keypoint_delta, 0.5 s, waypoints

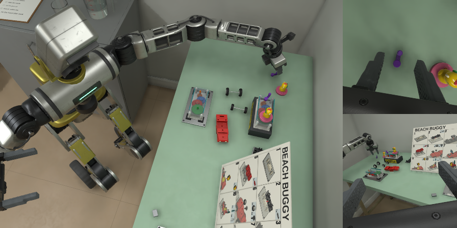R -351 650 226, 95 7 29, 30 -4 -95, 110. L 440 906 782, 40 91 12, 29 0 -96, 46. Base. Camera 961, -1 85 52, 100 1 0

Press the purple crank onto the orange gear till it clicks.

R500500500 L500507498501499502500498501 B500500500
